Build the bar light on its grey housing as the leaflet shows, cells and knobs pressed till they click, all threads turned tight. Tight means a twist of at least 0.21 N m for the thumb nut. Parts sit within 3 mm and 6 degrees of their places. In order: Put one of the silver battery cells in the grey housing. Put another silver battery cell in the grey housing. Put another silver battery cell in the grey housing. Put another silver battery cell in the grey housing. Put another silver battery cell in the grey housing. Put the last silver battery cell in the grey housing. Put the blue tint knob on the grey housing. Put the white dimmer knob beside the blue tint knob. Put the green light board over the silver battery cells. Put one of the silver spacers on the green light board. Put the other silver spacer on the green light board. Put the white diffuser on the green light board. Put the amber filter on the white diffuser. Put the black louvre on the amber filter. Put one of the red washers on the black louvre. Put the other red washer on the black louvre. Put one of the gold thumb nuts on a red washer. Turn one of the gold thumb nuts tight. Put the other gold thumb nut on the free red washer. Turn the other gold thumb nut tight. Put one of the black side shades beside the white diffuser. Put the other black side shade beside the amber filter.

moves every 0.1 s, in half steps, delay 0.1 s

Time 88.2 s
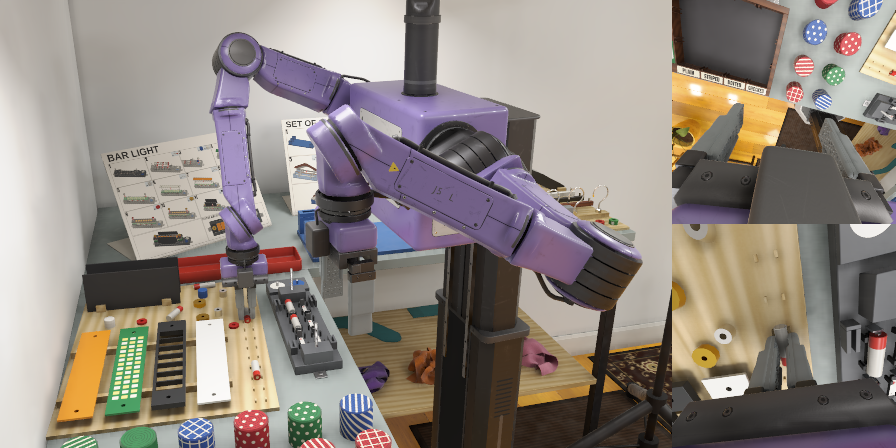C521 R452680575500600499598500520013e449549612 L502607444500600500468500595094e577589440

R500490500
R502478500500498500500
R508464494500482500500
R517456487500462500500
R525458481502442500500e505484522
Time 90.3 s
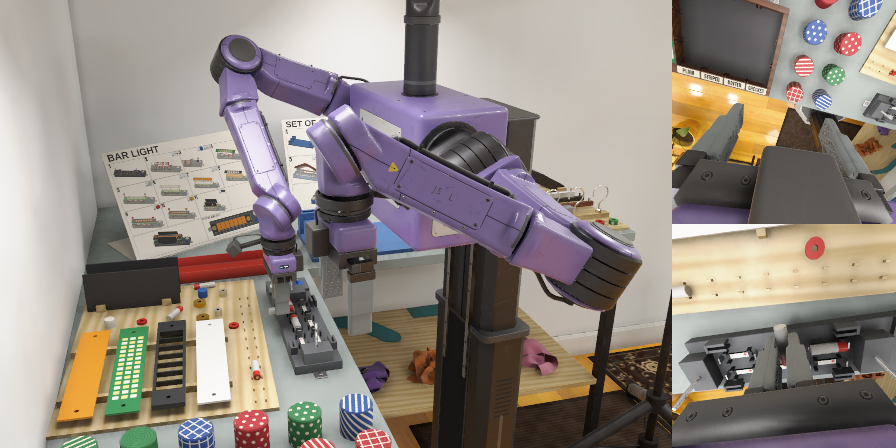C521 R472668559500600500467500594013e448551611 L502607444500600500468500595094e577589440

R533494476500426500500e497516484
R531494476500426500500e497518484
R531496478500426500500
R531496476500424500500
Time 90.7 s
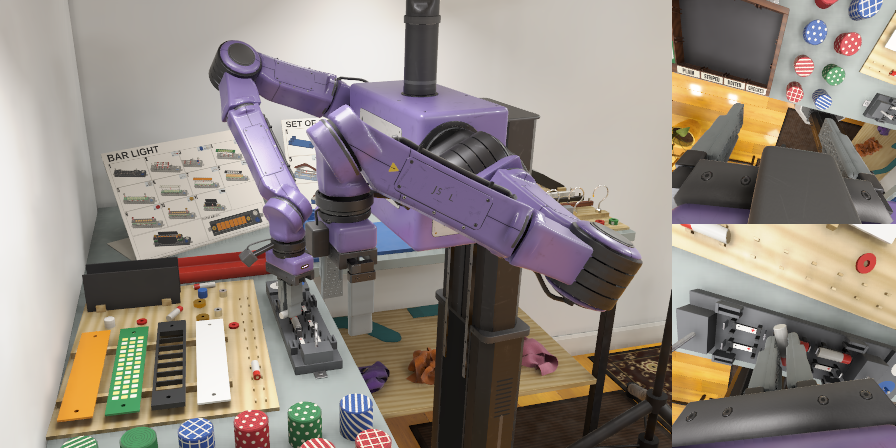C521 R478667555500600500426500567013e448554607 L502607444500600500468500595094e577589440

R531498476500424500500
R533498476500424500500e499520478
R531502478500424500500e499524478
R531504476500426500500e497526480
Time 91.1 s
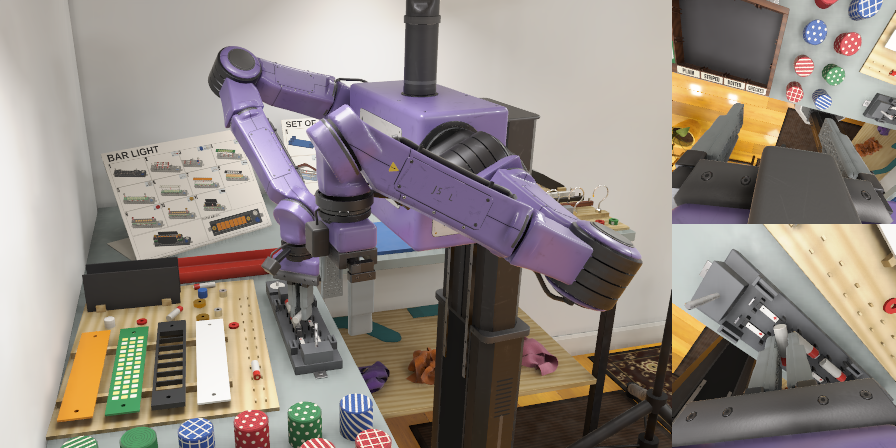C521 R484667551500600500404500529013e448557603 L502607444500600500468500595094e577589440

R531510478500426500500
R529522478500434500500
R523532481500444500500
R515528489500464500500
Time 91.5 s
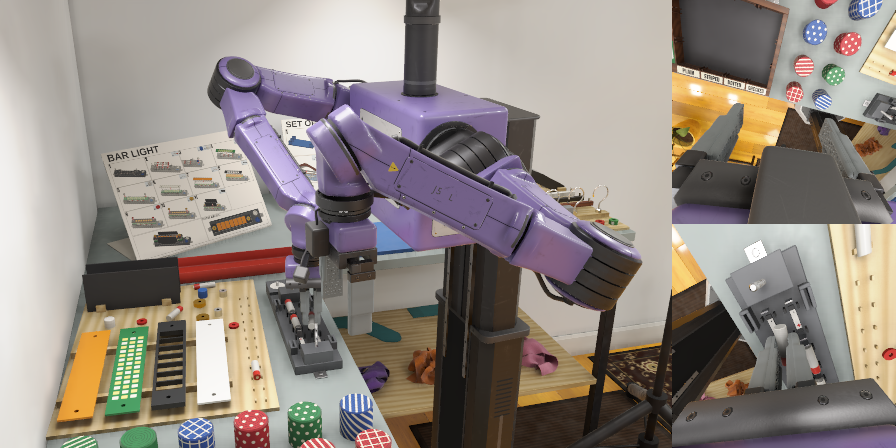C521 R488668548500600500400500492013e448561599 L502607444500600500468500595094e577589440

R506516494498482500500
hold
hold
hold
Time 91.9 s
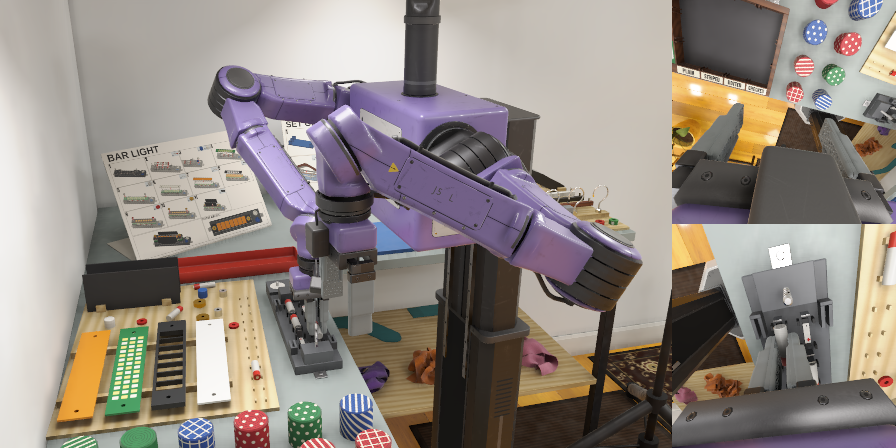C521 R490672546500600500403500477013e449564597 L502607444500600500468500595094e577589440

hold
R502502500
R502506500500498500500
R502510500
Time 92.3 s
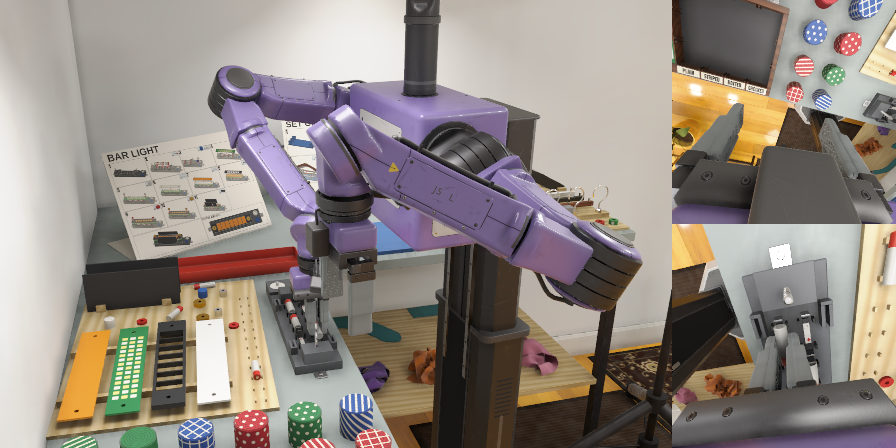C521 R490672546500600500403500477013e449564596 L502607444500600500468500595094e577589440

R502512500
R502512500
R502512500
R502512500
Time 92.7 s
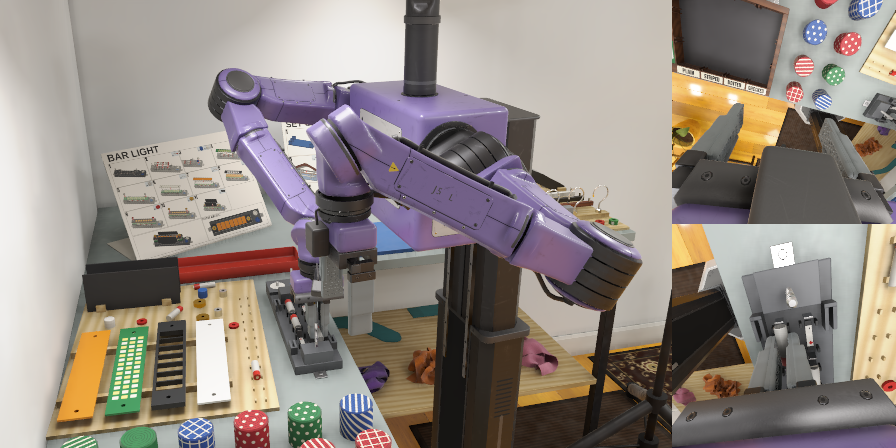C521 R490674546500600500403500476013e449566596 L502607444500600500468500595094e577589440

R502516500
R502520500
R502522500
hold
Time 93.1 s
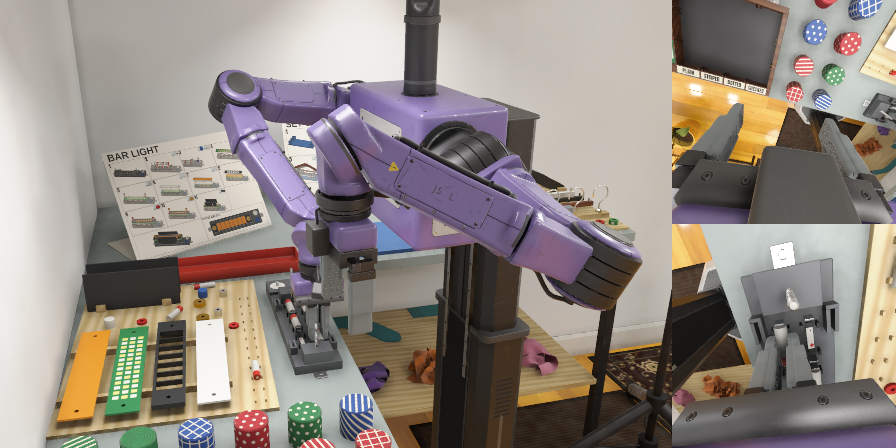C521 R490676546500600499403500476013e449566595 L502607444500600500468500595094e577589440

hold
R502508500
R502504500e498508502
R502502500
hold
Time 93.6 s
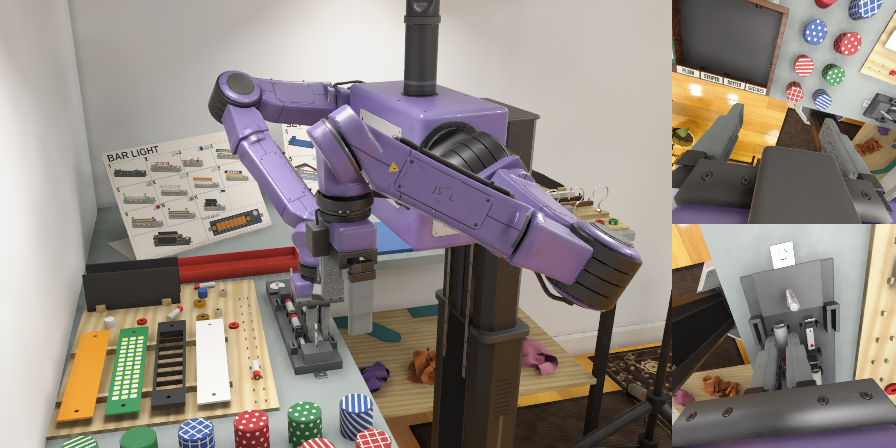C521 R490676546500600500403500476013e449567595 L502607444500600500468500595094e577590440

hold
R500500500500500500500
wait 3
R500500500500500500510
R500500500500500500505
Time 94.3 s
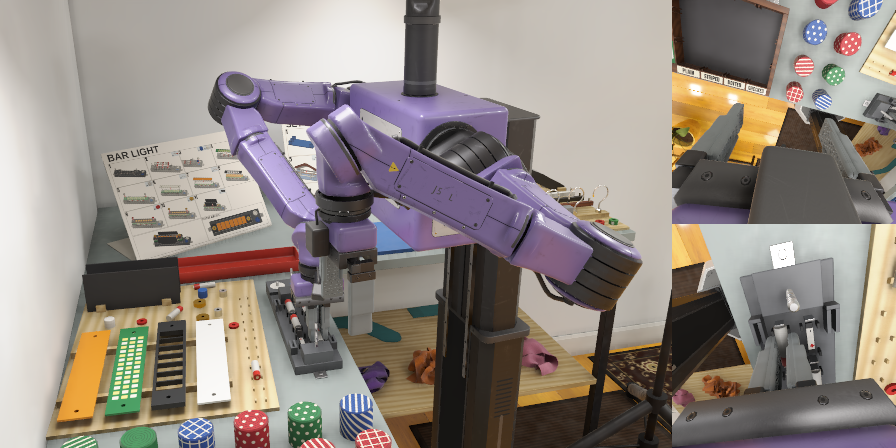C521 R490676546500600500403500476013e449567595 L502607444500600500468500595094e577589440

hold
hold
hold
R506488502
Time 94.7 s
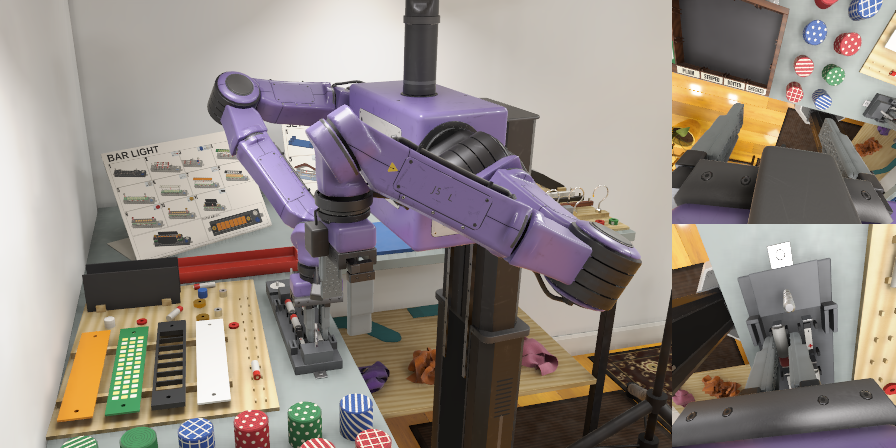C521 R490676546500600500403499476017e449567595 L502607444500600500468500595094e577589440

R506474502
R499456510500504498500
R489440519500510498500
R466438540500524498500
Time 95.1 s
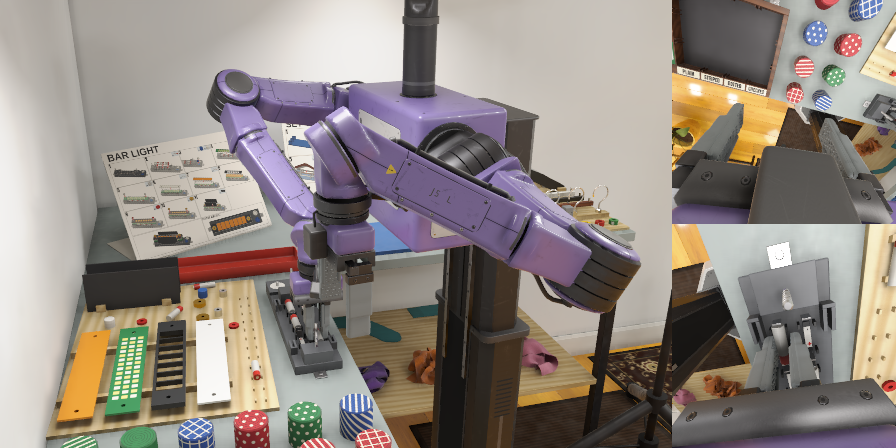C521 R490673546500600500403500478018e449566595 L502608443501600500467500595094e577589440

R440462563500538498500e483462589
R420486578500550498500e480476605
R409498585500556498500e484482615
R407502589502560500500e492484614
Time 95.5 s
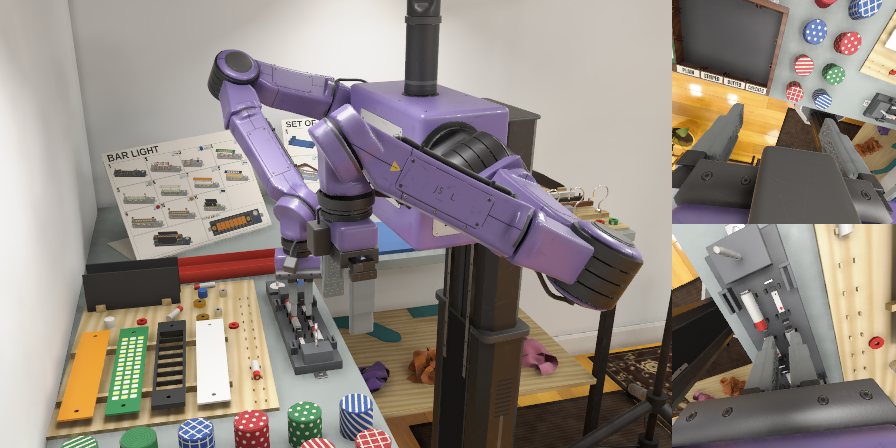C521 R478666558501600499400501503018e446557614 L502607444500600500468500595094e577589440

R409504591502560500500e498488616
R409502593502560500500
R407504593502560500500
R405504593502562500500
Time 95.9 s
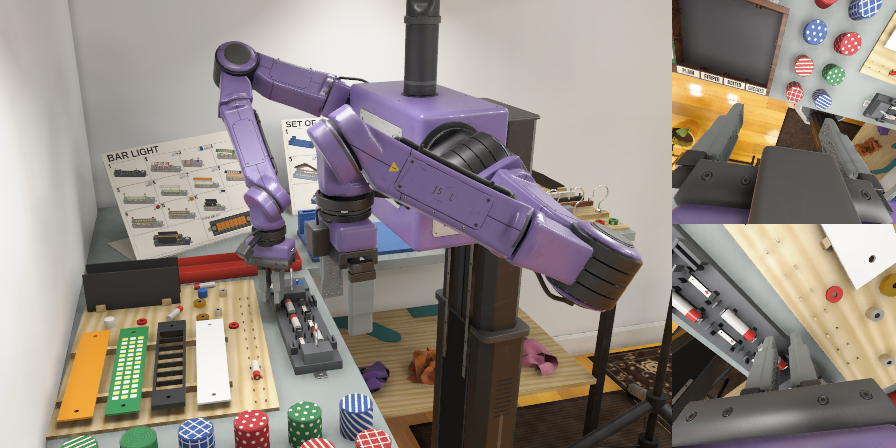C521 R463667573501600499407501538018e446555633 L502607444500600500468500595094e577589440

R405504591502562500500e522500601
R407504591502560502500e527504598
R407504593502560502500
R407506593502560500500
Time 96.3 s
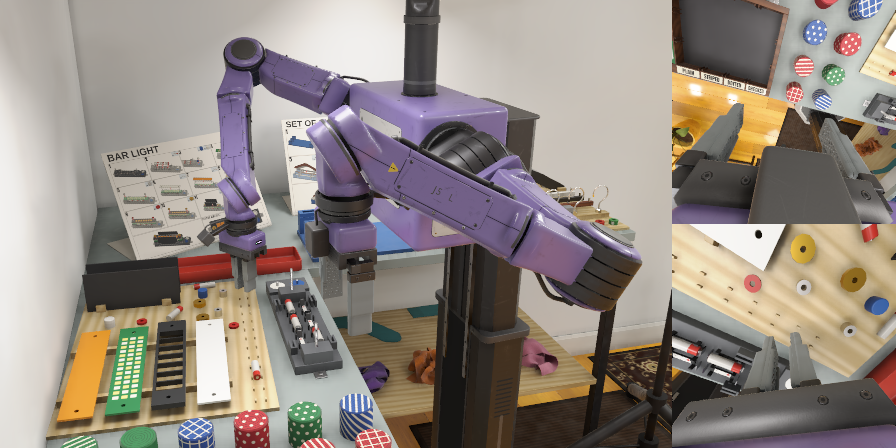C521 R449667586501600500423501564018e449555646 L502607444500600500468500595094e577589440

R405504593500560500500
R407504591500560500500e531510564
R409504589502560500500e527514556
R420502578502552500500
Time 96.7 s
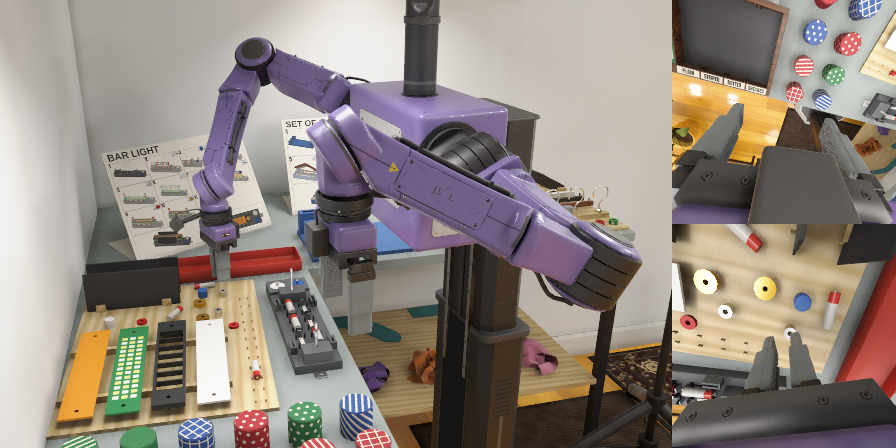C521 R433668601501600499450501587018e454557659 L502607444500600500468500595094e577589440

R434502564502542500500
R458502542502528502500
hold
R492500508
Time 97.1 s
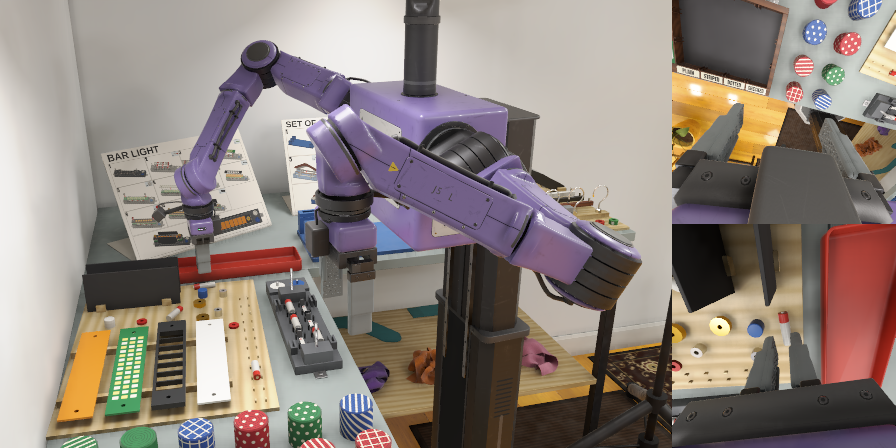C521 R423669611501600499472501596018e457559665 L502607444500600500468500595094e577589440

hold
hold
hold
R502518496500498500508
R502536494
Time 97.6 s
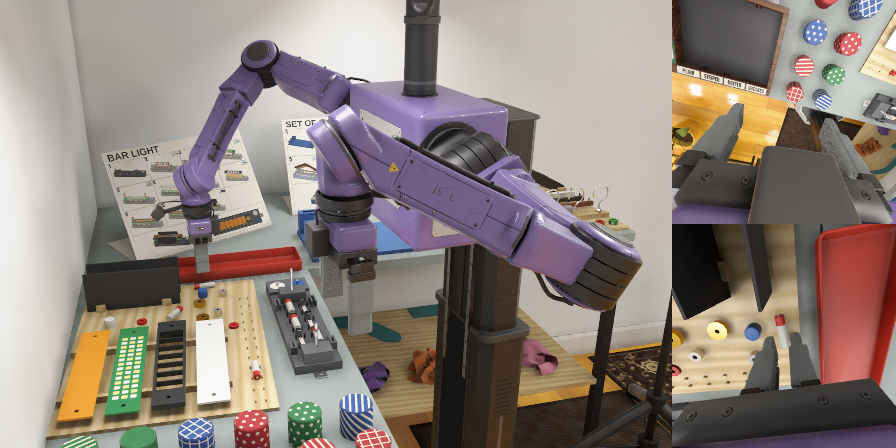C521 R422669612500600500473500596018e457559665 L502607444500600500468500595094e577589440

R502550496
R502554498
R500544500
R502532500
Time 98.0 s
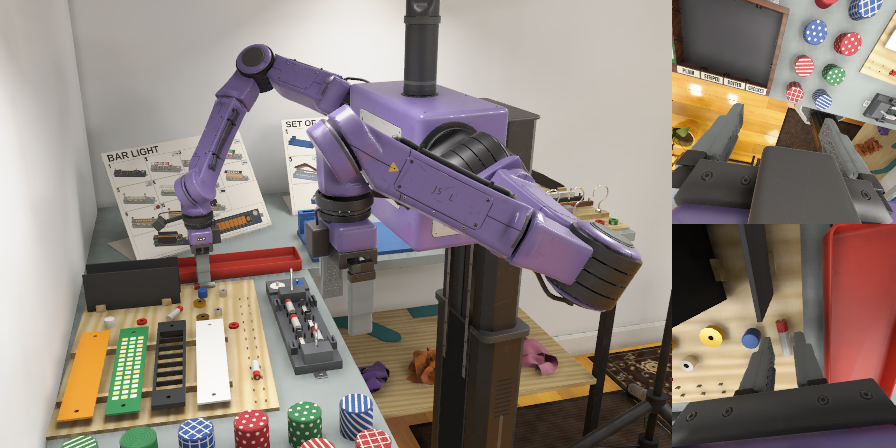C521 R422676611500600500472500596026e453562661 L502607444500600500468500595094e577589440

R500518500
hold
R500502500
hold
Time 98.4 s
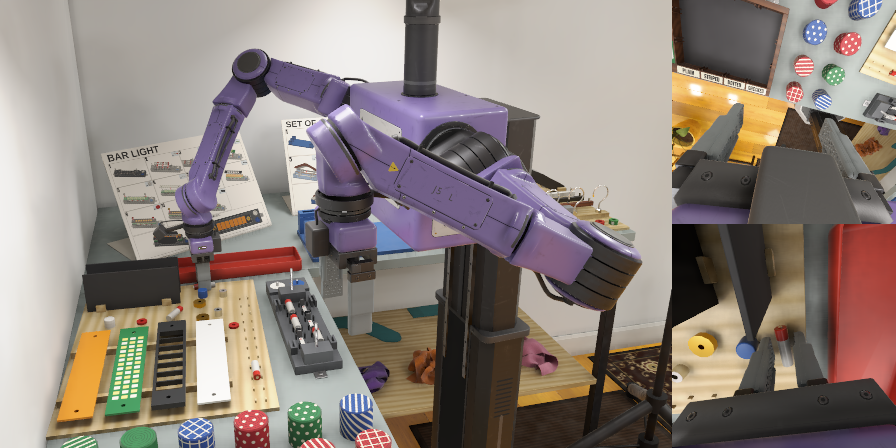C521 R422680611500600500472500596026e453564660 L502607444500600500468500595094e577589440

hold
R502500500500500500475
hold
R500500500
hold
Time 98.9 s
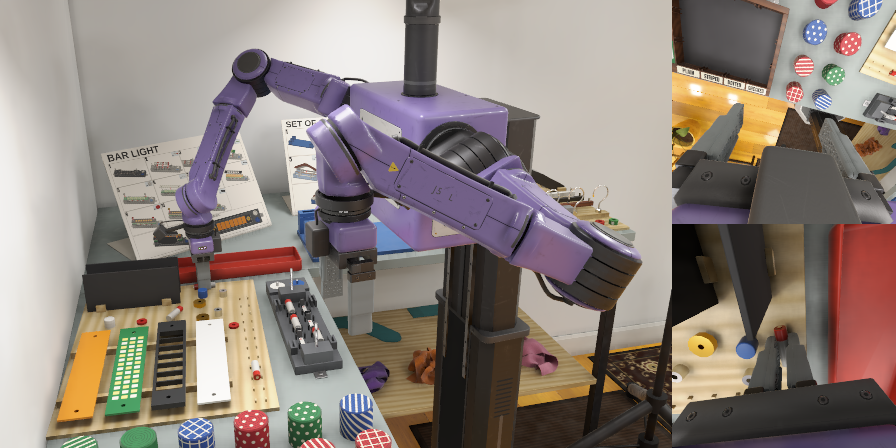C521 R422680611500600500472500596013e453563660 L502607444500600500468500595094e577589440

R500496500
R500488500
R506474496500504500500e511490515
R517458487500512500500
R538452470500528500500
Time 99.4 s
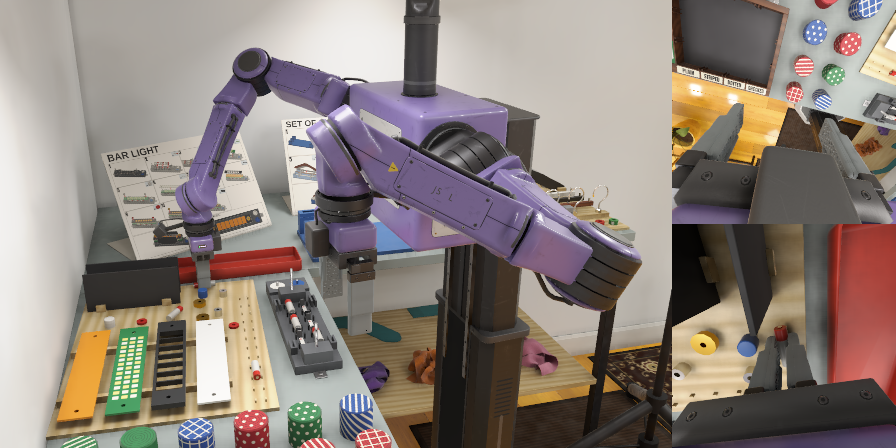C521 R423678611500600500473500596013e453563661 L502607444500600500468500595094e577589440

R563458451500544500500
R584470435500560500500
R596480425500568500500e485456439
R602488422500572500500e482458429
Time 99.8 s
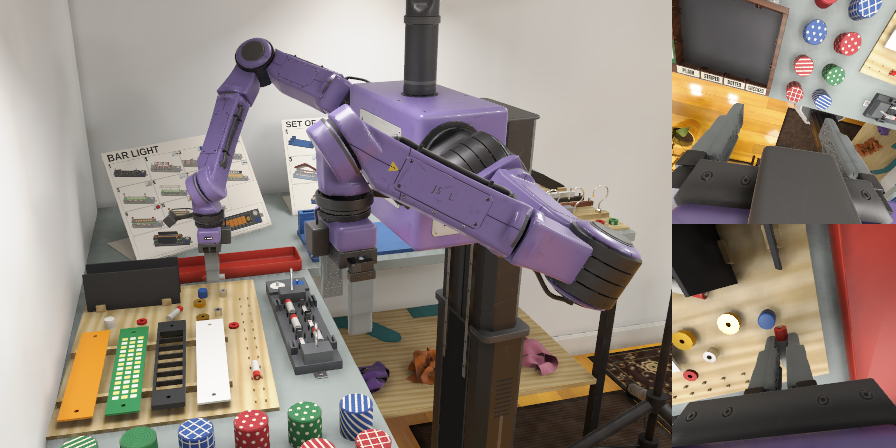C521 R433671603500600500499500600013e453554656 L502607444500600500468500595094e577589440

R602490422500574498500
R604492422498576498500
R604490422498576498500e486470399
R604492422498576500500e490474393
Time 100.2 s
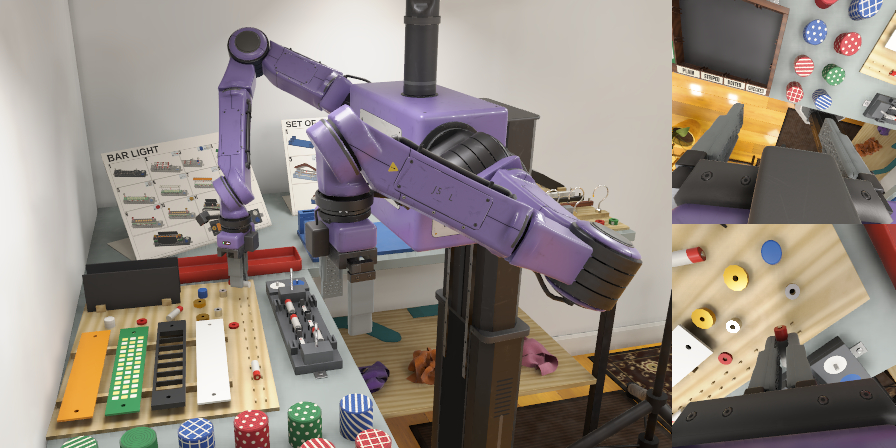C521 R450669590500600500540500592013e451548640 L502607444500600500468500595094e577589440

R602490422500576500500e494480390
R602492422500576500500e500484386
R602490422498574498500e508488384
R602496422498574498500e514494383
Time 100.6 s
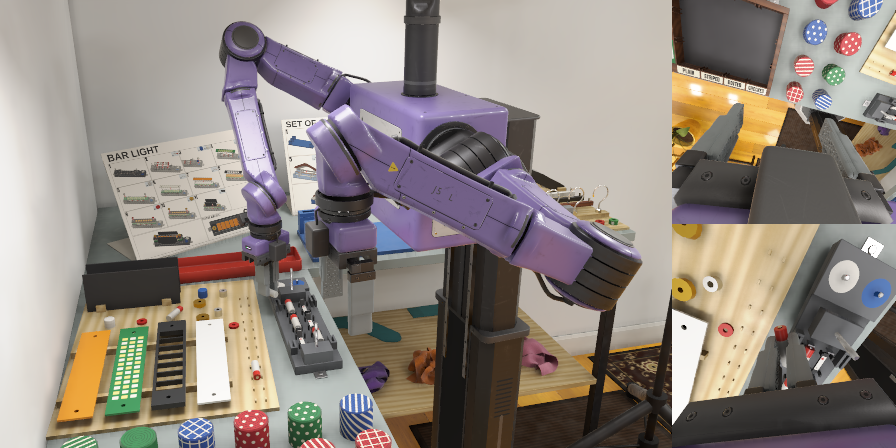C521 R467667577499600500575500566013e450545621 L502607444500600500468500595094e577589440

R600502423498572498500e518502383
R586516437498562500500e518514393
R563530453498546500500
R538532472498528500500
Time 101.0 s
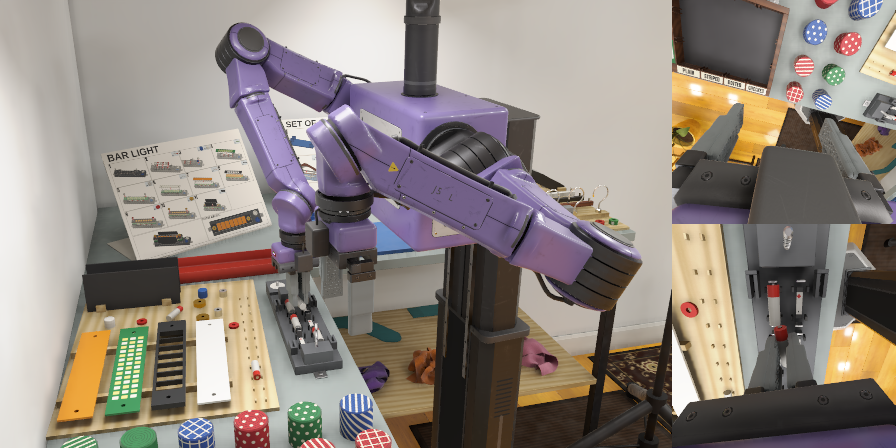C521 R482668566500600500593500536013e453545606 L502607444500600500468500595094e577589440

R517522485
hold
hold
hold
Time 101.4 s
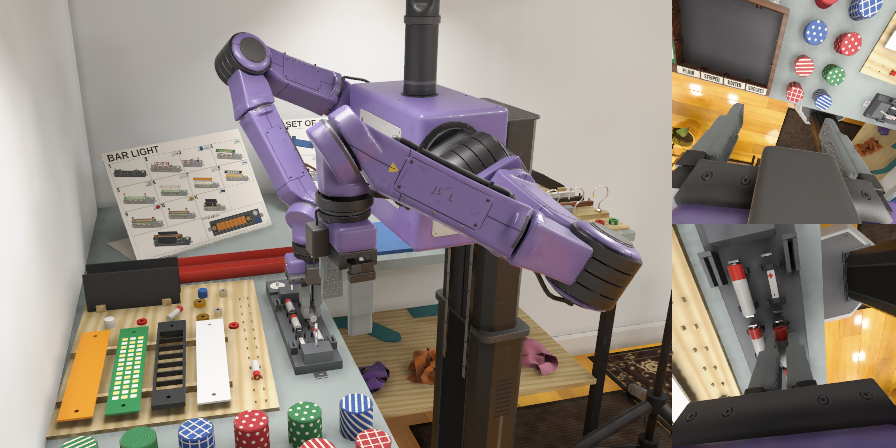C521 R486672562500600500597500525013e454548598 L502607444500600500468500595094e577589440

hold
R500504502
R500508502500502500500
R500512502
R500512500
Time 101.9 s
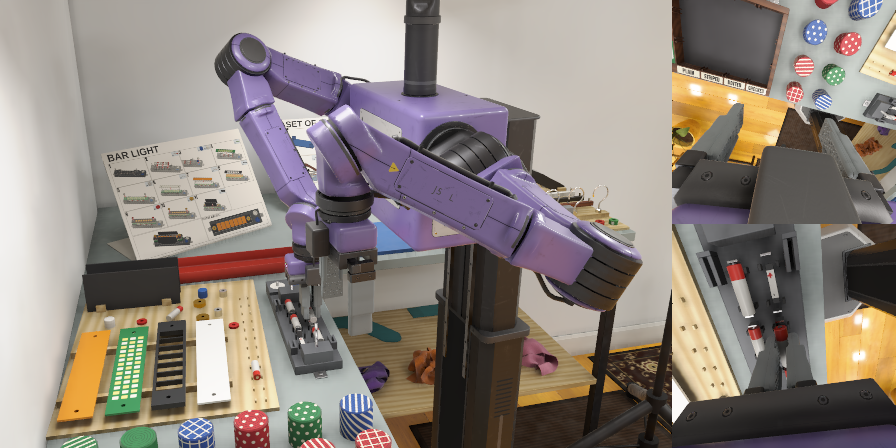C521 R487672562500600500597500524013e454549598 L502607444500600500468500595094e577589440

R500512500
R500512500
R498514500
R500516502
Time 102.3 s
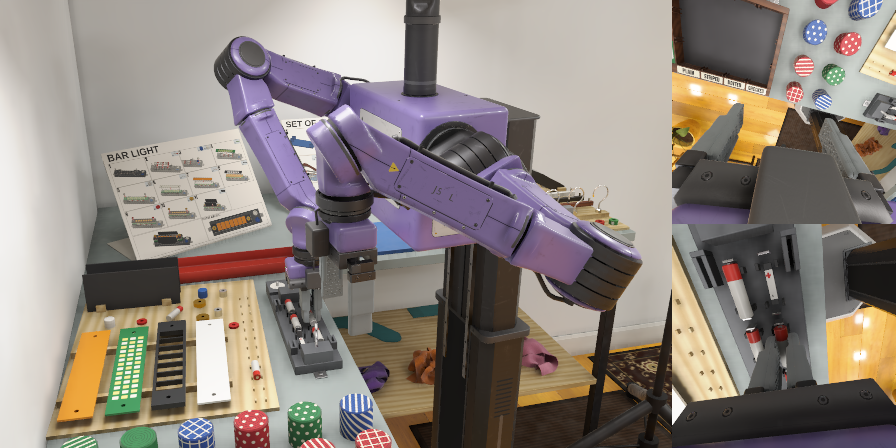C521 R487674562500600499597500524013e453550597 L502607444500600500468500595094e577589440

R500520502
R500522502
R500518502502500498500
R500514502
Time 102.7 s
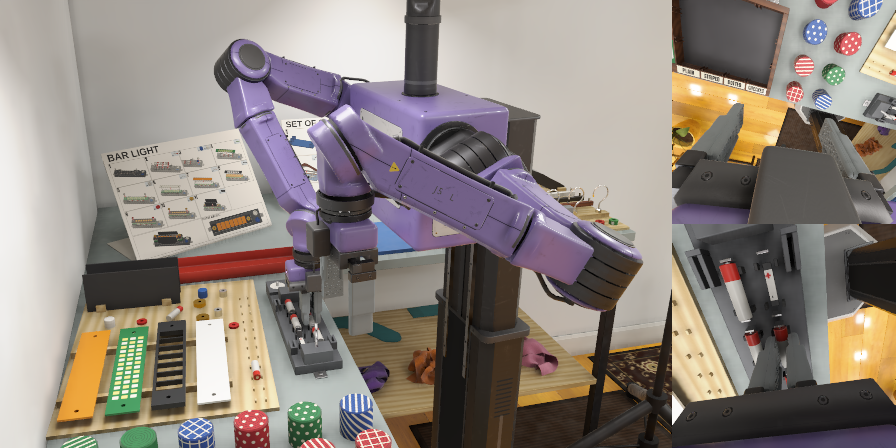C521 R486676562499600499597501524013e453551596 L502607444500600500468500595094e577589440

R500510502
R500504502
R500502502
hold
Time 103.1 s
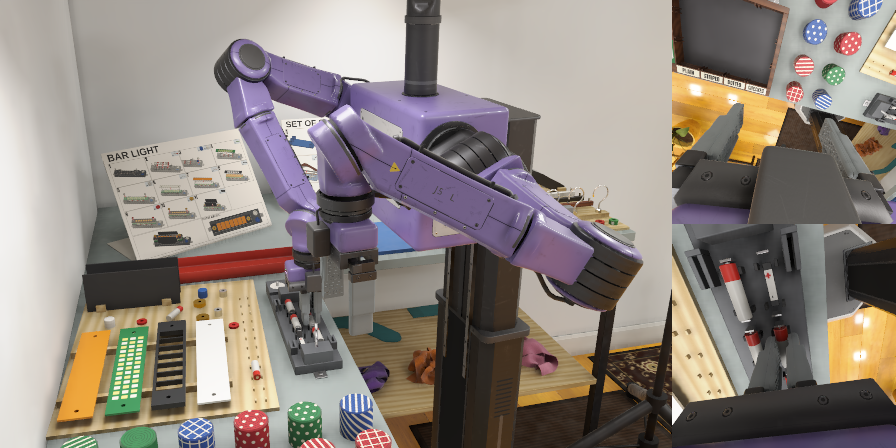C521 R486676562500600500597500524013e453551596 L502607444500600500468500595094e577590440

hold
hold
R500502502500500500510
R500502502500500500505
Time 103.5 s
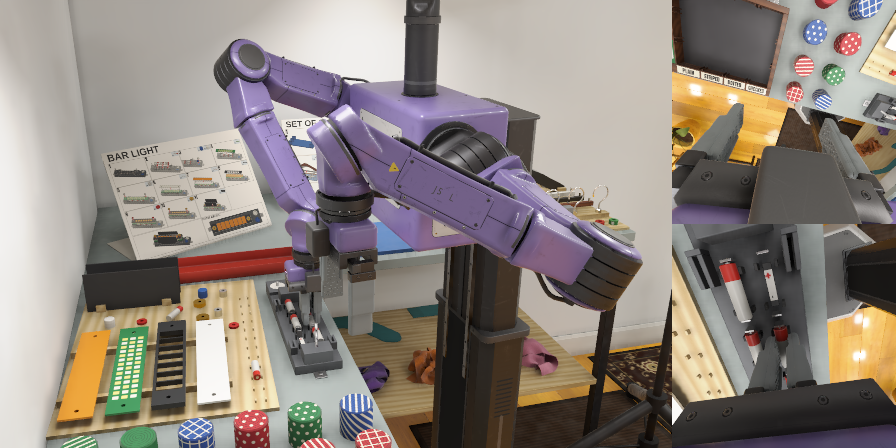C521 R486676562500600500597500524013e453551596 L502607444500600500468500595094e577589440

hold
hold
R500492500
R500478500
R494462502e503470526
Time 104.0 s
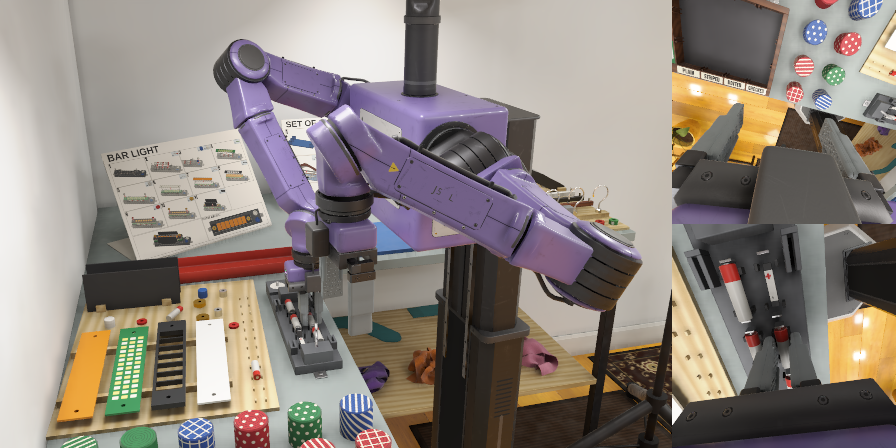C521 R486676562500600500597500524018e453551596 L502607444500600500468500595094e577589440

R480450505500504500500e502462544
R453454511500510500500e497466562
R423466518500518500500e490474576
R397482524502524500500e483490583
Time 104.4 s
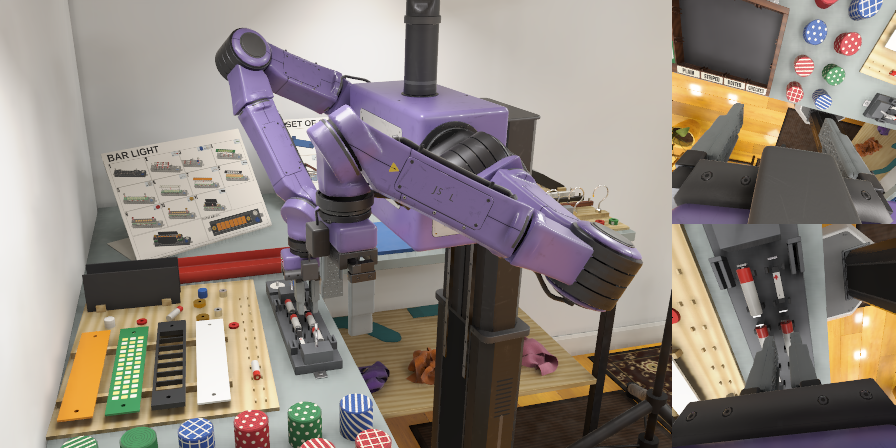C521 R484669563500600500598500522018e453546602 L502607444500600500468500595094e577589440

R378494529502528500500e479504583
R370502531502528500500e480512581
R368504531500528500500e482518573
R370506531500528500500e484522567
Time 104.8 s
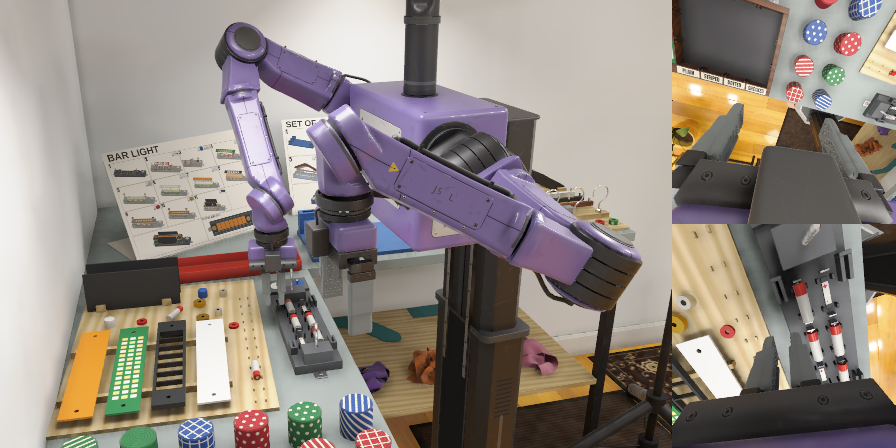C521 R462667567500600500600500505018e450546620 L502607444500600500468500595094e577589440

R370506531500530500500e487526559
R368506531500530502500e487530551
R368504531500530502500e490530543
R368504531502530502500e488534533
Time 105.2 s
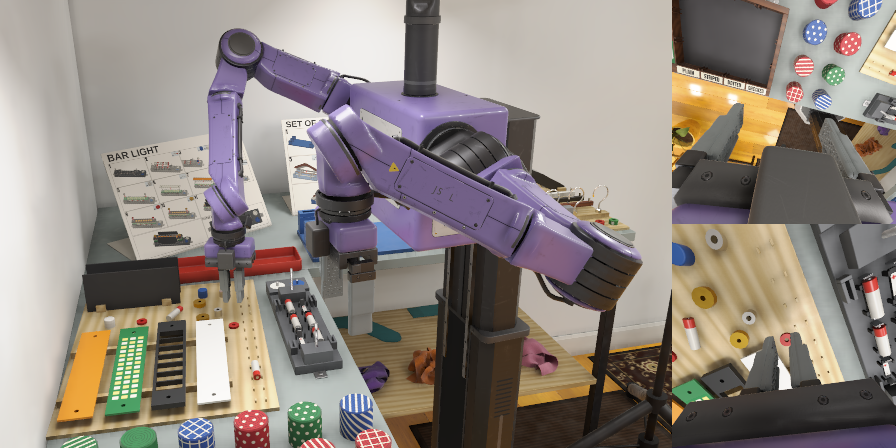C521 R440668572501600500599499488018e447551629 L502607444500600500468500595094e577589440

R370504531502530500500
R382504528500526500500
R401504523500522500500
R429502516500516502500
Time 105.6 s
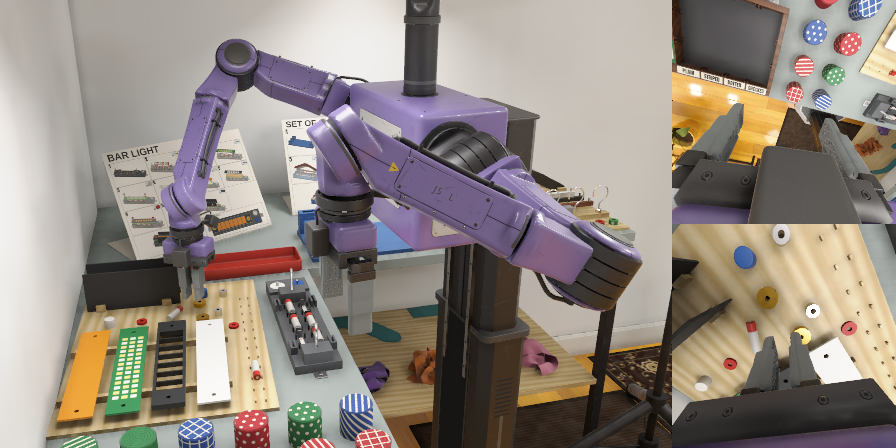C521 R419668577501600500596499472018e445557633 L502607444500600500468500595094e577589440

hold
hold
R498500500
hold
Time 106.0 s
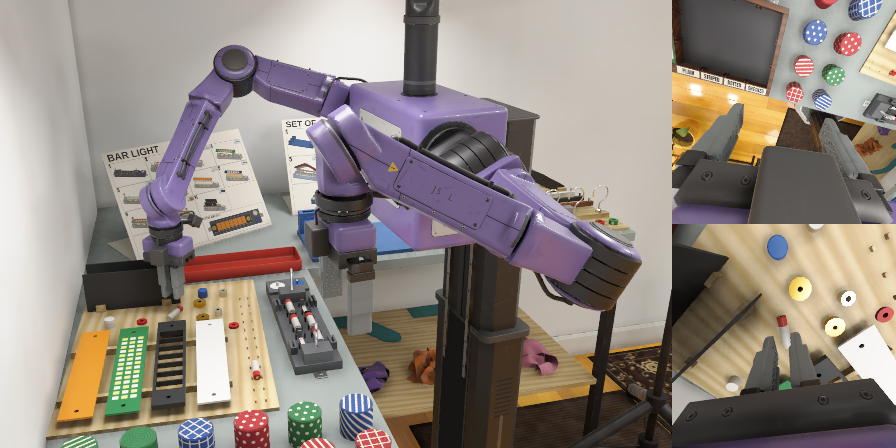C521 R412669579500600500594500467018e445558633 L502607444500600500468500595094e577589440

hold
R498518498500498500508
R498536496
R500550496
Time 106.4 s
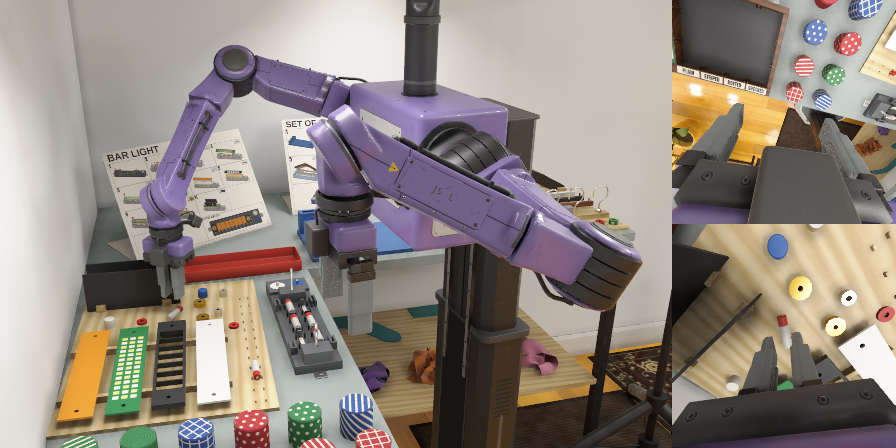C521 R412669578500600500594500467026e445558632 L502607444500600500468500595094e577589440

R500552498e491536489
R500544500e492532494
R500532500
R500518500
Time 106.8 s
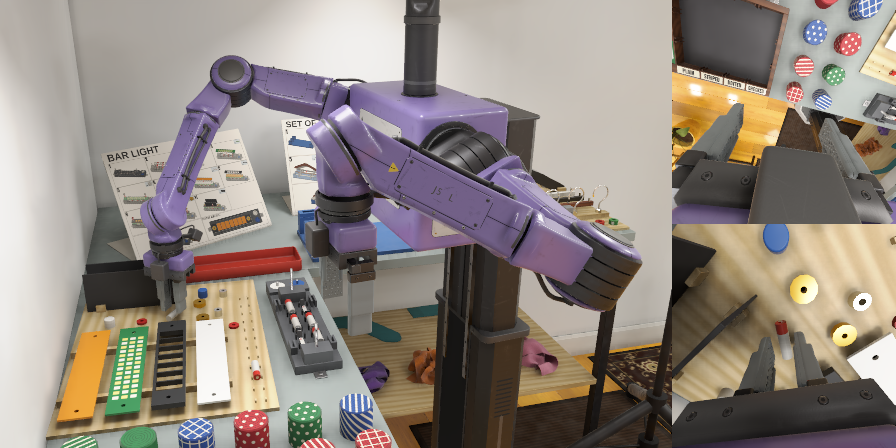C521 R412677578500600500595500468026e443564630 L502607444500600500468500595094e577589440

hold
hold
R500500500
hold
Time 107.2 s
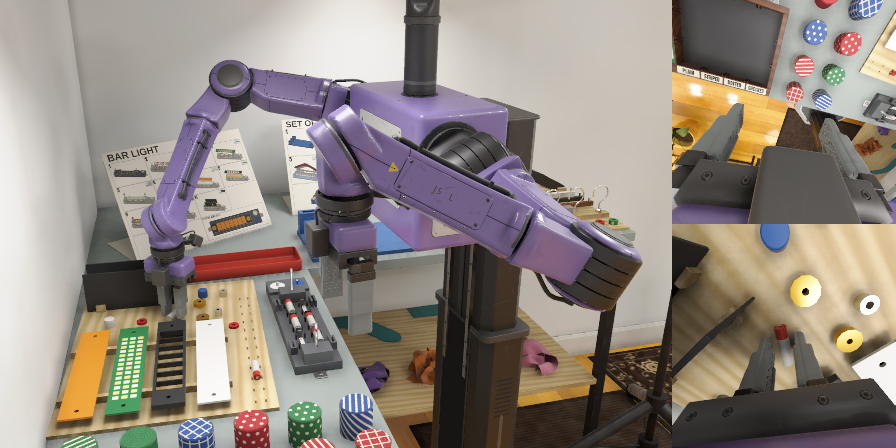C521 R412680578500600500595500468026e443566629 L502607444500600500468500595094e577589440

hold
R500500500500500500474
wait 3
R500496500
R500488500
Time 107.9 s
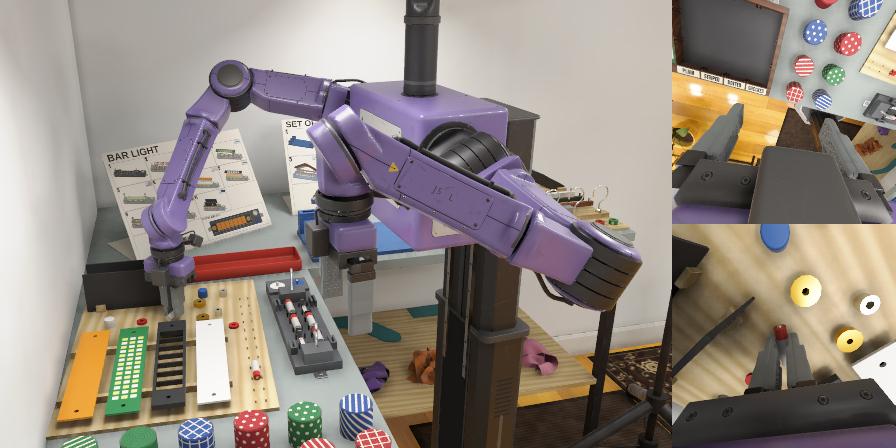C521 R412680578500600500595500468013e443566629 L502607444500600500468500595094e577589440

R506474498500498500500
R518460493500496500500
R539454482500490500500
R566458468500484500500
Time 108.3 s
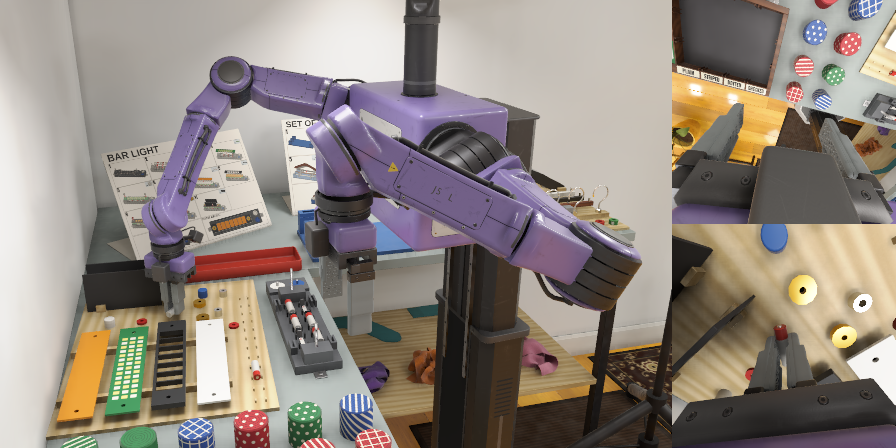C521 R414675577500600500595500469013e444561630 L502607444500600500468500595094e577589440

R591468455500478500500
R607480448500476498500e510464468
R613486444500474498500e510470461
R615490444500474498500e511474451
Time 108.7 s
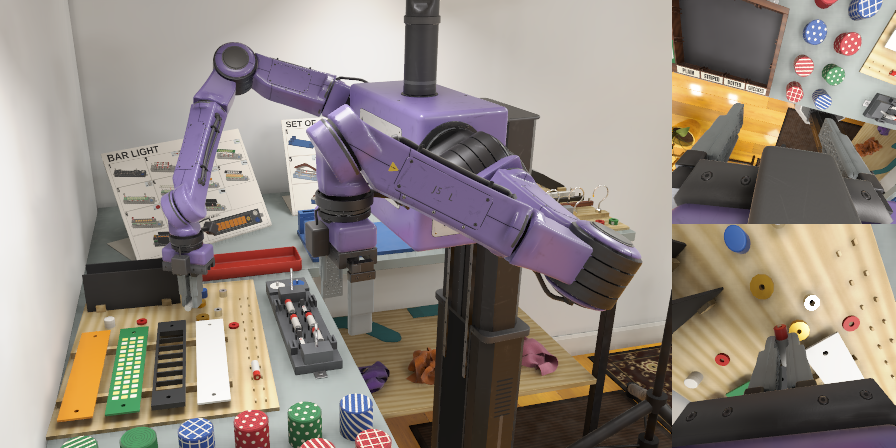C521 R426670571500600500598500479013e445555627 L502607444500600500468500595094e577589440

R617490444500472500500e513474445
R617490444500474500500
R617490444500472500500
R617490444498474498500
